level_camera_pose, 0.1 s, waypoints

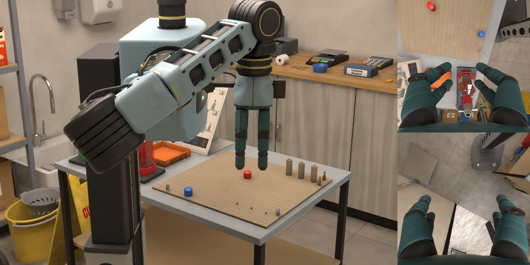R 89 352 921, 0 100 0, 11 0 99, 112, tips 19 -66 131, 19 66 131, -19 66 131, -19 -66 131. L -68 554 1846, 3 100 -2, -53 0 -85, 42, tips 18 29 131, 19 -29 131, -19 -29 131, -19 29 131. Base. Camera 839, 0 33 94, 100 1 0
R522588480500600500511500599112t500500500i500500500m500500500r500500500 L483639711503600498447500415042t500500500i500500500m500500500r500500500 B500500500

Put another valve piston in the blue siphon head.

L498640705506600500494500400043i500499500
